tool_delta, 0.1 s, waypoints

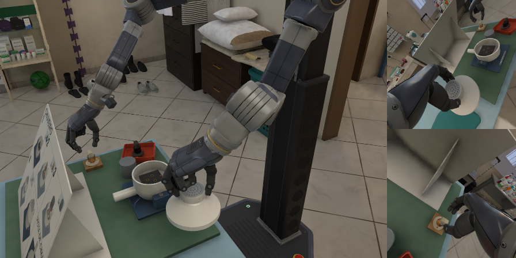R -367 571 860, 0 100 0, -88 0 -47, 34, tips 15 22 124, 23 71 126, 7 71 125, -10 40 66, -21 39 60. L -19 460 515, 0 100 0, 99 0 -11, 48, tips 14 -13 124, 23 -76 126, 6 -77 126, -10 -43 56, -22 -41 51. Base. Camera 666, -2 52 86, 100 3 0

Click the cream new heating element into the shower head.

R501498507500500499493t500505500i500493500m500495500r500501499l500500500 L500500500500501500485t502473495i499513498m500514497r500501500l500500500 B500500500
